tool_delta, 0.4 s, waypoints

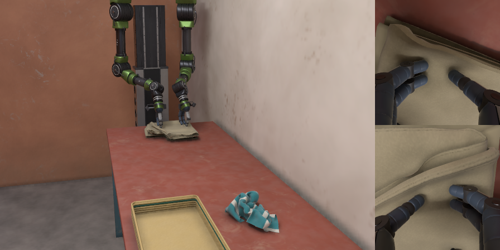R -176 682 2372, 5 100 1, -16 0 99, 35, tips 0 -28 145, 12 25 146, -12 25 146. L -19 682 2402, 0 100 0, 49 0 -87, 28, tips 0 24 145, 12 -21 146, -12 -21 146. Base. Camera 1539, 0 28 96, 100 0 0

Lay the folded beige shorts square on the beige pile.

R500506502500500501503t500500500i500503501m500501500 L502493501500500500499t500499500i500499501m500499501 B500500500
